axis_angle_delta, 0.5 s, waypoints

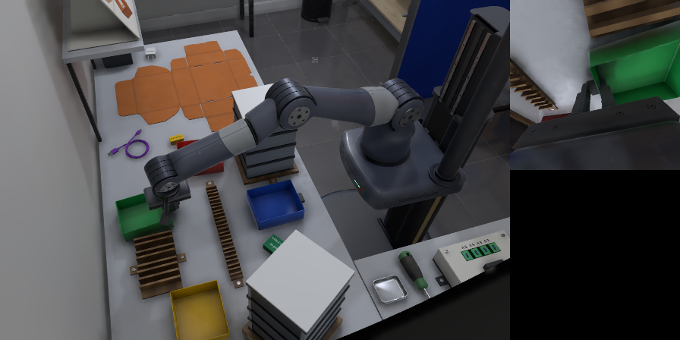R 727 47 27, 3 -30 -95, 99 12 0, 20. Base. Camera 665 771 969, -16 -64 -76, -97 25 -1

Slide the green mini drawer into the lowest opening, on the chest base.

position: -7.7 -1.0 16.8; rotation: -0.32 0.48 -0.81 1.8; gripper: 0.0
base: 0.0 0.0 0.0
